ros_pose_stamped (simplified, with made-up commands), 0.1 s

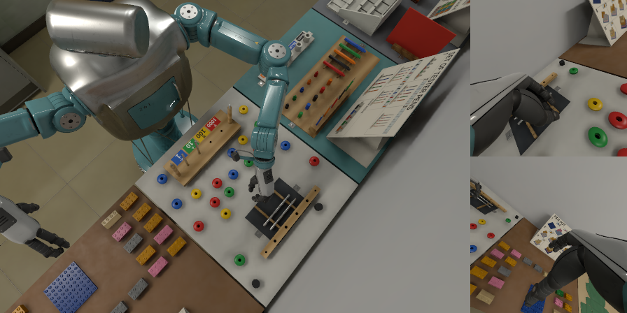R 394 -408 1217, 0 0 -100, 100 0 0, 96, tips 15 -12 123, 21 106 124, 4 106 125. L 627 36 925, -11 -32 -94, -97 22 4, 13, tips 15 -33 125, 21 -61 126, 4 -61 125. Base. Camera 709 -135 1882, -22 21 -95, 68 73 1
right_pose: {position: {x: 0.3939, y: -0.4082, z: 1.2173}, orientation: {x: -0.707, y: -0.707, z: 0.001, w: 0.001}}
right_gripper: {position: 0.0960}
right_thumb: {thumb_x: 0.0150, thumb_y: -0.0120, thumb_z: 0.1231}
right_index: {index_x: 0.0212, index_y: 0.1056, index_z: 0.1243}
right_middle: {middle_x: 0.0040, middle_y: 0.1063, middle_z: 0.1253}
left_pose: {position: {x: 0.6265, y: 0.0355, z: 0.9255}, orientation: {x: 0.617, y: -0.768, z: 0.091, w: 0.147}}
left_gripper: {position: 0.0129}
left_thumb: {thumb_x: 0.0145, thumb_y: -0.0330, thumb_z: 0.1249}
left_index: {index_x: 0.0207, index_y: -0.0611, index_z: 0.1260}
left_middle: {middle_x: 0.0039, middle_y: -0.0608, middle_z: 0.1255}
base: {forward: 0.0000, left: 0.0000, turn_left: 0.000}

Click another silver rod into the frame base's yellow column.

right_pose: {position: {x: 0.3936, y: -0.4082, z: 1.2176}, orientation: {x: -0.707, y: -0.707, z: 0.000, w: 0.001}}
left_pose: {position: {x: 0.6476, y: 0.0378, z: 0.9203}, orientation: {x: 0.656, y: -0.745, z: 0.093, w: 0.079}}
left_gripper: {position: 0.0125}
left_thumb: {thumb_x: 0.0147, thumb_y: -0.0338, thumb_z: 0.1249}
left_index: {index_x: 0.0207, index_y: -0.0609, index_z: 0.1259}
left_middle: {middle_x: 0.0039, middle_y: -0.0602, middle_z: 0.1255}
base: {forward: -0.0001, left: 0.0000, turn_left: 0.000}
